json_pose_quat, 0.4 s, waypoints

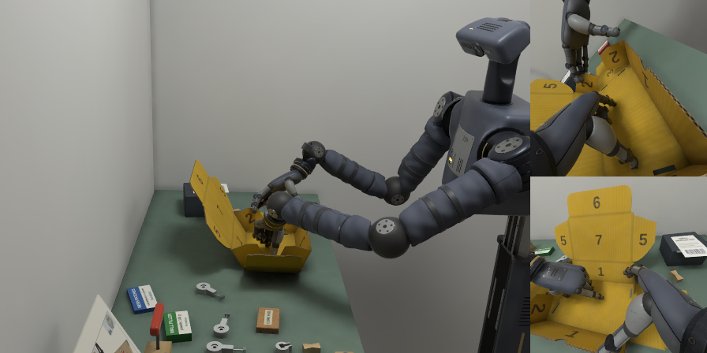R 568 -159 937, 0 67 -74, 99 -10 -10, 96, tips 15 -29 113, 21 122 114, 7 123 115, -13 127 108, -29 119 91. L 597 -34 862, 12 0 -99, -8 100 -1, 72, tips 15 13 123, 15 -104 124, 6 -44 74, -10 -40 66, -21 -39 60. Base. Camera 678 1526 1678, -3 -94 -35, -100 2 4
{"right": {"position": [0.568, -0.159, 0.937], "rotation": [0.271, -0.705, -0.612, -0.234], "gripper": 0.096, "thumb": [0.015, -0.029, 0.113], "index": [0.021, 0.122, 0.114], "middle": [0.007, 0.123, 0.115], "ring": [-0.013, 0.127, 0.108], "little": [-0.029, 0.119, 0.091]}, "left": {"position": [0.597, -0.034, 0.862], "rotation": [0.060, -0.039, 0.997, -0.005], "gripper": 0.072, "thumb": [0.015, 0.013, 0.123], "index": [0.015, -0.104, 0.124], "middle": [0.006, -0.044, 0.074], "ring": [-0.010, -0.040, 0.066], "little": [-0.021, -0.039, 0.060]}, "base": [0.000, 0.000, 0.000]}

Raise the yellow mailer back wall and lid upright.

{"right": {"position": [0.552, -0.159, 0.909], "rotation": [0.234, -0.689, -0.628, -0.275], "middle": [-0.001, 0.120, 0.115], "ring": [-0.008, 0.115, 0.114], "little": [-0.029, 0.119, 0.090]}, "left": {"position": [0.596, -0.030, 0.836], "rotation": [0.051, -0.039, 0.998, 0.002], "gripper": 0.057, "thumb": [0.020, -0.009, 0.128], "index": [0.017, -0.091, 0.127], "middle": [0.006, -0.043, 0.074]}}
